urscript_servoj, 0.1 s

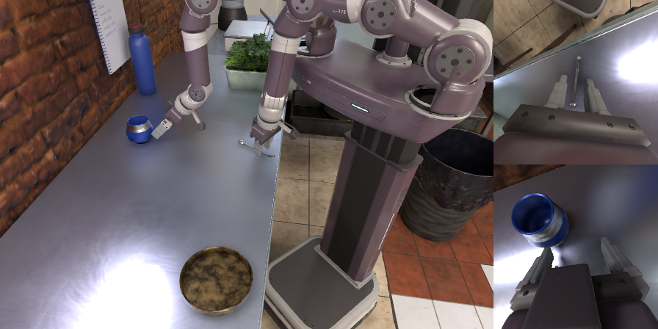R joints 39 59 37 85 12 -44 1, 401 -514 35, 42 -54 -73, -79 -61 -1, 94. L joints -68 68 8 95 -63 -11 53, 188 -226 23, -8 -27 -96, 98 17 -13, 34. Torso joints 897. Camera 760 445 667, -47 -62 -63, -80 60 1
servoj([0.6892, 1.0293, 0.6449, 1.4844, 0.2167, -0.7658, 0.0126]) # right
rq_move(0) # right
servoj([-1.1840, 1.1940, 0.1447, 1.6662, -1.1036, -0.1946, 0.9184]) # left
rq_move(163) # left
set_torso([0.897])

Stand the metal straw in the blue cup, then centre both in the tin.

servoj([0.6833, 0.9735, 0.6723, 1.5457, 0.2071, -0.7970, 0.0221]) # right
servoj([-1.1840, 1.1921, 0.1468, 1.6662, -1.1004, -0.1949, 0.9151]) # left
